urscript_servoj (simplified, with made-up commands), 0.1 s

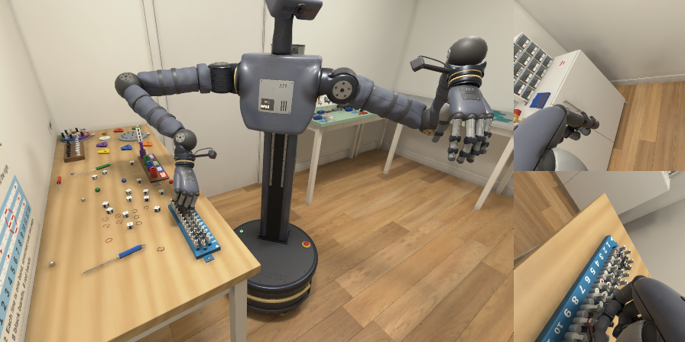R joints 85 60 -118 126 28 -49 39, 454 -217 40, 20 -31 -93, 68 73 -9, 0, tips 18 41 106, 19 52 108, 7 44 67, -10 42 60, -22 41 54. L joints -7 71 48 121 79 -99 16, 390 459 320, 0 0 -100, -100 0 0, 96, tips 15 12 123, 21 -106 124, 4 -106 125, -13 -107 122, -28 -104 102. Torso joints 655. Base. Camera 1032 164 530, -86 -21 -47, -25 97 3
right: servoj([1.4842, 1.0502, -2.0635, 2.2028, 0.4806, -0.8531, 0.6783])
right: rq_move(255)
right: set_thumb([0.018, 0.041, 0.106])
right: set_index([0.019, 0.052, 0.108])
right: set_middle([0.007, 0.044, 0.067])
right: set_ring([-0.010, 0.042, 0.060])
right: set_little([-0.022, 0.041, 0.054])
left: servoj([-0.1226, 1.2355, 0.8343, 2.1116, 1.3841, -1.7240, 0.2845])
left: rq_move(0)
left: set_thumb([0.015, 0.012, 0.123])
left: set_index([0.021, -0.106, 0.124])
left: set_middle([0.004, -0.106, 0.125])
left: set_ring([-0.013, -0.107, 0.122])
left: set_little([-0.028, -0.104, 0.102])
set_torso([0.655])
set_base([0.000, 0.000, 0.0000])

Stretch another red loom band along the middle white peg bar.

right: servoj([1.4304, 1.0706, -2.0540, 2.2474, 0.3149, -0.9066, 0.7326])
right: rq_move(253)
right: set_thumb([0.018, 0.044, 0.104])
right: set_index([0.019, 0.050, 0.107])
right: set_little([-0.021, 0.040, 0.053])
left: servoj([-0.1225, 1.2352, 0.8348, 2.1124, 1.3841, -1.7245, 0.2848])
set_base([0.000, 0.000, -0.0003])
